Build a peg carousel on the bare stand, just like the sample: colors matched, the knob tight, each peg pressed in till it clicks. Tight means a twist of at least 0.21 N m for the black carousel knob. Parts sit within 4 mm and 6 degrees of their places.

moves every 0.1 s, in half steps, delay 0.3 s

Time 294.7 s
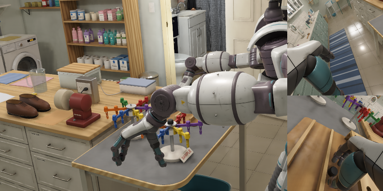C521 R545732812500600500428500430045t521525653i533590655m509590655e651659772 L476657514500600500594500465119t521514652i530370654m506370654e599588450

R500504500
R500506500
R500508500
R500510500
R500510500e502498501
R500508500
R500508500
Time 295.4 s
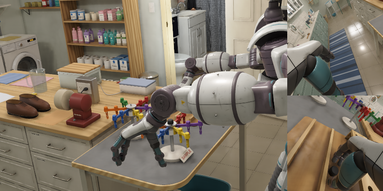C521 R545733812500600500428500430045t521525653i533590655m509590655e651660772 L476657514500600500594500465119t521514652i530370654m506370654e599588450

R500500500
hold
hold
hold
hold
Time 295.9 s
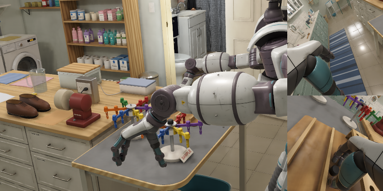C521 R545734812501600500428501430044t521525653i533590655m509590655e650659772 L476657514500600500594500465119t521514652i530370654m506370654e599588450

hold
R501498498t500503500i500498500m500497500
Rt500505500i500495500m500495500
Rt500505500m500495500
Rt500505500i500495500m500494500
Rt500504500i500495500m500495500
Rt500504500i500495500m500494500
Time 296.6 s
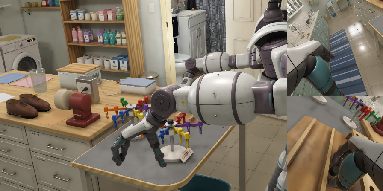C521 R545734812500600500428500430040t521528653i533588655m509588655e651659772 L476657514500600500594500465119t521514652i530370654m506370654e599588450

Rt500505500i500495500m500494500
Ri500495500m500494500
Rt499500500i500495500m500499500
Rt500499500i500495500
Rt500503499i500499500m500498499
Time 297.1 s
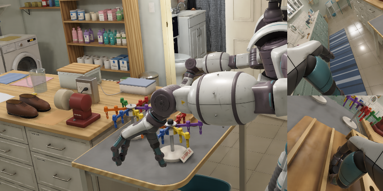C521 R545734812500600500428500430025t522534654i533580655m509579655e651659772 L476657514500600500594500465119t521514652i530370654m506370654e599588450

R500498500t501509498i500499499m500495498
R500486500t501514497i500497499m500493498
R500472500
R500448500i499496499
R495430497500498500500i499495498m500492497
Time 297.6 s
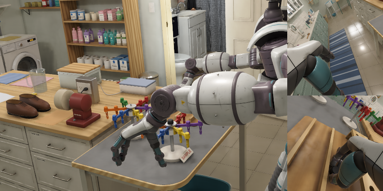C521 R545734812500600500428500430022t522534653i534577655m509578655e651659772 L476657514500600500594500465119t521514652i530370654m506370654e599588450

R481420485500494500500
R464424468500488500500
R439434443500478500500t501512497
R420438430500472500500t501514497i499495499m499491497
R408442419498470499500t501514496m499491496
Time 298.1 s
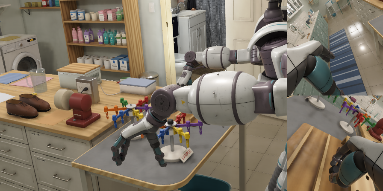C521 R544720811500600501429501429020t522536653i534576654m509578655e653654775 L476657514500600500594500465119t521514652i530370654m506370654e599588450

R406440415498468499500
R406442415500468500500i499494498
R407442416499468502500t500514496
R407444416500468500500e392494484
R408444414498468499500
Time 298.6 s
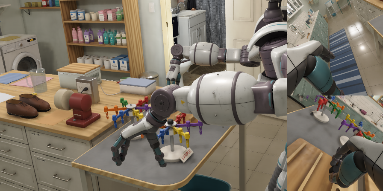C521 R524704793500600501448501415020t522536653i534576655m509577655e636656775 L476657514500600500594500465119t521514652i530370654m506370654e599588450

R406448415500466500500
R405458412500466500500
R402466410500466500500
R400474409500466500500
R399482408500466500500e377466446
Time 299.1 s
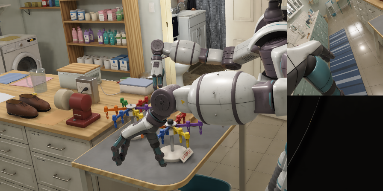C521 R501690771500600500474500403020t522536653i534576654m509577655e608655769 L476657514500600500594500465119t521514652i530370654m506370654e599588450

R400488406500466500500e383450448
R405496412500468500500e386452440
R414508421502470501500e394462429
R434516437502476501500e418476436
R455512459502484501500
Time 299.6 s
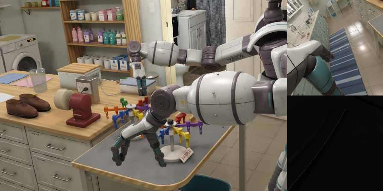C521 R476684748500600500504500400020t522536653i534576654m509577655e576647756 L476657514500600500594500465119t521514652i530370654m506370654e599588450

R479510481
hold
hold
hold
R502506501
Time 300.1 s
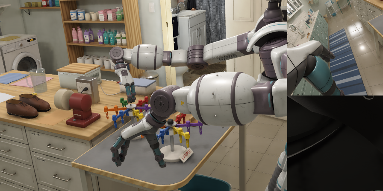C521 R460687734501600500523500403020t522536653i534576654m509577655e557641742 L475658514500600500594500465119t521514652i530370654m506370654e599588450

R502510501499500502500
R501514503
R501512503
R502508501
hold
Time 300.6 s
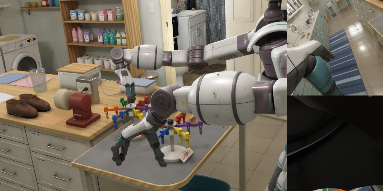C521 R461688734500600500522500403020t522536653i534576654m509577655e558641743 L476657514500600500594500465119t521514652i530370654m506370654e599588450

hold
hold
R500502500
R500504500
R500506500
R500506500
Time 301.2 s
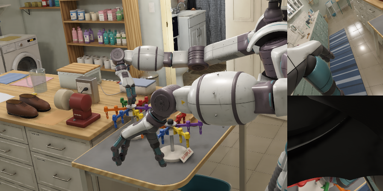C521 R461689734499600500522500403020t522536653i534576654m509577655e558642743 L476657514500600500594500465119t521514652i530370654m506370654e599588450

R500508500
R500508500
R500510500
R500508500
R500500500
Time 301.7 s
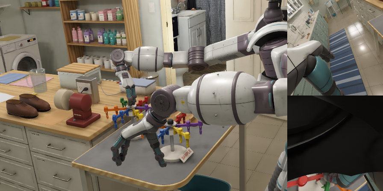C521 R461691734499600500522500403020t522536653i534576654m509577655e558643742 L476657514500600500594500465119t521514652i530370654m506370654e599588450

hold
hold
hold
hold
hold
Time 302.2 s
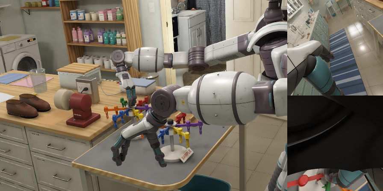C521 R461692734499600500522500403020t522536653i534575654m509577654e558643742 L476657514500600500594500465119t521514652i530370654m506370654e599588450

R497500501
R497500501500508500500t499514497i499496499m500493498
R497502501500544500500t499512497m500494498
R499502502500586500500
R501502503500608500500t499511498
R501502503499612502500i499496499
R499502502499610502500t499510498e602572529
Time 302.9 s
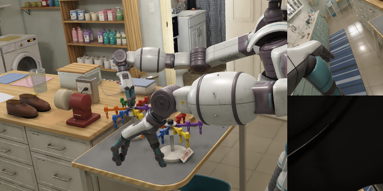C521 R461692734500600500503500400020t522536653i534576654m509577655e561645744 L476657514500600500594500465119t521514652i530370654m506370654e599588450

R499502502498606503500e581596488
R499502502498604503500e561606457
R499502504499604502500
R499502504500604500500e536560469
R501502506502604501500
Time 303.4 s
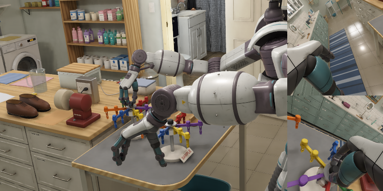C521 R461692734500600500421500439020t522536654i533576655m509578655e585664752 L476657514499600500594501465119t521514652i530370654m506370654e599588450

R502502504502606501500
R499502504503610499500
R499504504501612498500
R501504503502614497500
R501504503502616497500
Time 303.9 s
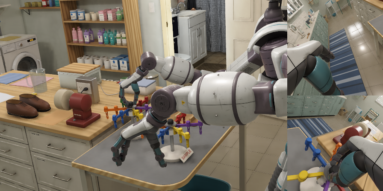C521 R461692734499600499404500526021t522536654i534577655m509578655e592680742 L476657514500600500594500465119t521514652i530370654m506370654e599588450

R501504503503616495500e413494418
R502502501503602495500e421478438
R502502501503560495500m499495499
hold
R503502502502502497500
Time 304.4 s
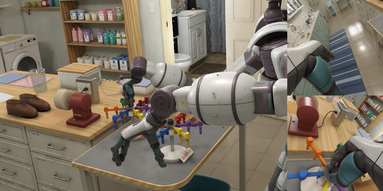C521 R460692734498600498471501596021t522535654i533576655m509577655e576685722 L476658514500600500594500465119t521514652i530370654m506370654e599588450

hold
R502500501500500500500
hold
R502500501
hold
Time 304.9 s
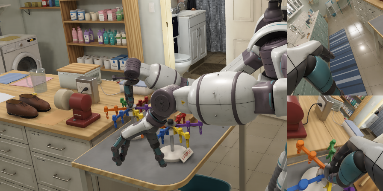C521 R460692734499600500488500599021t522535654i533576654m509577655e570682718 L476657514500600500594500465119t521514652i530370654m506370654e599588450

R502500501500500500500
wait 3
Rt499509497i500497499m500496498
Rt500504499i500499499m500498499
R502502501499496497500t500499500i500501500m500501500
R502502501
Ri500501500m500501500
R502502501500498500500t499500500i500501500m500501500
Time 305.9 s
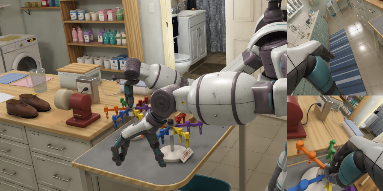C521 R460692734498600500489500599021t522535654i534576654m509577655e570682717 L476657514500600500594500465119t521514652i530370654m506370654e599588450

R500502500t499498500i500503500m500503500
Rt499495499i500507500m500507500
Rt499495499i500507500m500507500
Rt500498499
Rt500501500
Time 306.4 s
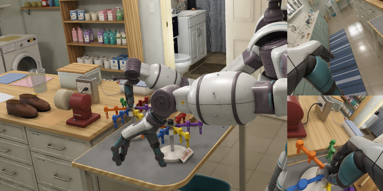C521 R461692735499600500488500599026t522532654i534578654m509579655e570682718 L476657514500600500594500465119t521514652i530370654m506370654e599588450

Rm500500499
R500500500500498500500t500502500
R500500500500464500500
R500500500500420500500
R503500502499392502500e584508585
R502496504498386503500
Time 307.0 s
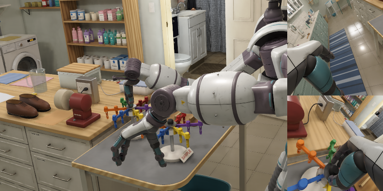C521 R460692734500600500485500599035t521530653i534585654m509585654e570682718 L476657514500600500594500465119t521514652i530370654m506370654e599588450

R502496504498384503500
R500498500498384503500
R500498500498388503500
R500498500495392504500
R499498502495394504500
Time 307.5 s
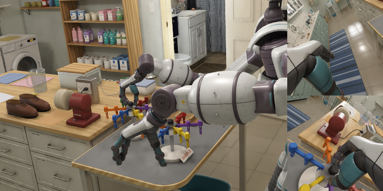C521 R461692734501600502411500546034t521530653i534585654m509585654e587682736 L476657515499600500594501465119t521514652i530370654m506370654e599588450

R499496502496398502500
R499498502496398502500e463440528
R497498498496396499500e450414536
R497498501496396499500e432410521
R498496503497394501500
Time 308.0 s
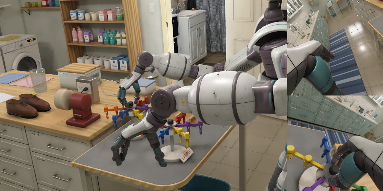C521 R461692734500600502410501457034t521530653i534585654m509585654e591672749 L476657514500600500594500465119t521514652i530370654m506370654e599588450

R498498499497390501500
R498498499498388499500
R498496496501394498500
R498494496501430498500
R499496497502470497500
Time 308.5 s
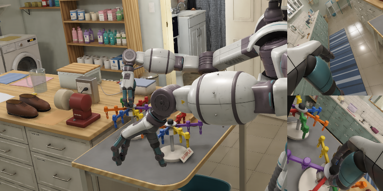C521 R461693735498600500482500402034t521530653i534585654m509585654e573654750 L476657514500600500594500465119t521514652i530370654m506370654e599588450

hold
hold
hold
hold
hold
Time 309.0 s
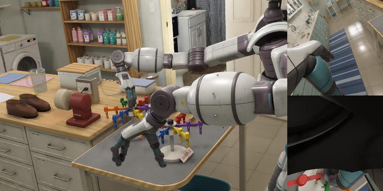C521 R461692734499600500523500403034t521530653i534585654m509585654e558644741 L476657514500600500594500465119t521514652i530370654m506370654e599588450

R497500498
hold
hold
hold
Rt500503500i500497500m500497500
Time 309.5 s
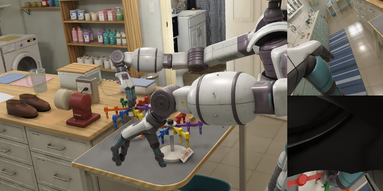C521 R460692734499600500523500403034t521530653i534585654m509585654e558644741 L476657514500600500594500465119t521514652i530370654m506370654e599588450

Rt500504500i500495500m500496500
Rt500504500m500496500
Rt500504500i500495500m500496500
Rt500499500i500495500m500496500
Ri500495500m500496500
Ri499500500m500496500
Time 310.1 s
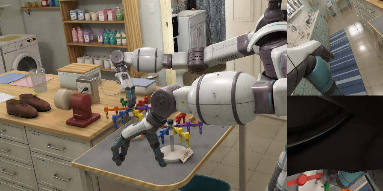C521 R460692734499600500523500403028t522533653i534581654m509582654e558644741 L476657514500600500594500465119t521514652i530370654m506370654e599588450

Ri500501500m500496500
Rm500496500
Rt500502500i500499500m501500500
Rt500506499i500497499m500499499
hold
Ri500497499
Rm500497499
Rt501506499i499497499
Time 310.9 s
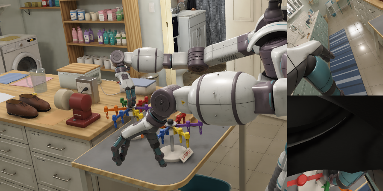C521 R460692734499600500523500403023t521534653i534578655m509576654e558644741 L476657514500600500594500465119t521514652i530370654m506370654e599588450

hold
R500500500500524500500i499496499m500497499
R502502501500568500500
R503502502498600499500e601568561
R503500502497610501500t500507498
R503500502497610501500t501509498i500496499m500497499
R503500499498610503500t502509498m500496499e594592505
R503500499498610503500i499495499e573616458
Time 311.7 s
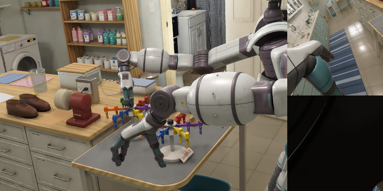C521 R460692734500600501483501401022t521534653i534577654m509575654e568651748 L475658514500600500594500465119t521514652i530370654m506370654e599588450

R503502499499608502500e557606449
R503502499500606500500
R503502499502606501500e528554466
R501502498502606501500
R502502497503610499500
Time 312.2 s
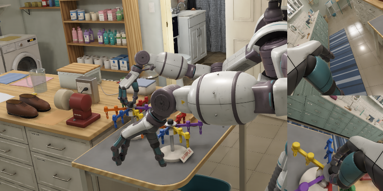C521 R460692734500600499410500457021t520535653i534577655m509576654e588673747 L476657514500600500594500465119t521514652i530370654m506370654e599588450

R499502497501612498500
R499502497501614498500
R499502497502616497500
R498502496503616495500
R498502496503612495500e411478428
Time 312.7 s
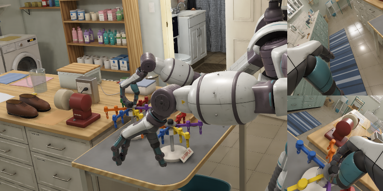C521 R461692735499600498412500548021t521535653i534577655m509575654e589684735 L476657514500600500594500465119t521514652i530370654m506370654e599588450

R498502496505576496500t503510498
R498502496
R497502498502506497500
R498502499
R500500500500500500500
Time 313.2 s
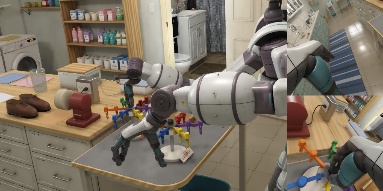C521 R461692734498600499484501599021t520534653i533576655m509575654e571684717 L476657514500600500594500465119t521514652i530370654m506370654e599588450

Rt505509498
hold
hold
Rt503508499i499496499
R497502498t501504499i500498499m500498499
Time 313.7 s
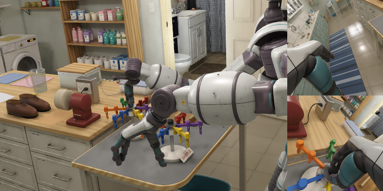C521 R461692734499600500487500599021t521534653i533576655m509575654e570683716 L476657514500600500594500465119t521514652i530370654m506370654e599588450

Rt499500500i500499500m500501500
R497502498501500498500t500499500i500501500
R497502498m500501500
Rt500499500i500501500m500501500
Rt500498500i500502500m500502500
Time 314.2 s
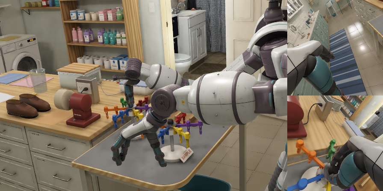C521 R461692734499600500487500599023t521533653i534577655m509576654e570683716 L476657514500600500594500465119t521514652i530370654m506370654e599588450

Rt500495500i500506500m500506500
Ri500507500m500510500
Rt501498500m500507500
Rt501501500m500503500
Rt501503500
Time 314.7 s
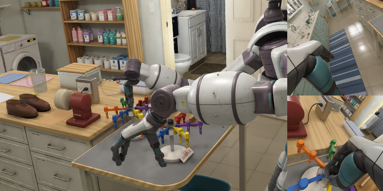C521 R460692734499600500487500599031t521530653i534581655m509581655e570683716 L476657514500600500594500465119t521514652i530370654m506370654e599588450

Rt500502500m500499500
R500500500500468500500
R499500502500424500500
R502500504499394502500e583510584
R502498504498386503500
R503498502498384503500
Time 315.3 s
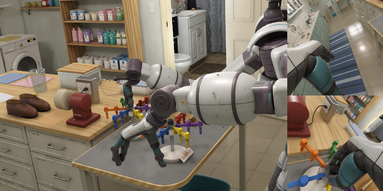C521 R460692734500600500473500596034t521530653i534585655m509585655e571684717 L475658514500600500594500465119t521514652i530370654m506370654e599588450

R500498500498384503500
R500498500498386503500
R499498502495392504500
R499498502495396504500
R499498502496398502500
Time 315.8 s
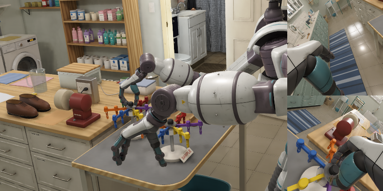C521 R461692734501600502404500530034t521530653i534585655m509585655e589682738 L476657514499600500594500465119t521514652i530370654m506370654e599588450

R500498500496398502500
R498498499497396501500e451424532
R497498498497394501500e436406529
R498496503497394501500
R499498502497392501500
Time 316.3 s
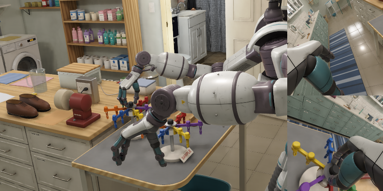C521 R461693734499600501418500443034t521530653i534585655m509585655e588671749 L476657514500600500594500465119t521514652i530370654m506370654e599588450

R498500499498388499500
R497498498501390498500
R497496498501426498500
R499496497501468496500
hold
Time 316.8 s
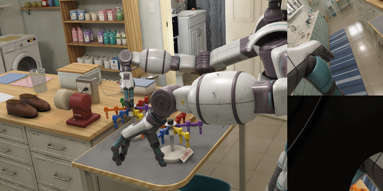C521 R461693734498600500499500400034t521530653i534585655m509585655e568652747 L476657514500600500594500465119t521514652i530370654m506370654e599588450

hold
hold
hold
Rt500503500i500496500m500497500
Rt500505500i500494500m500495500
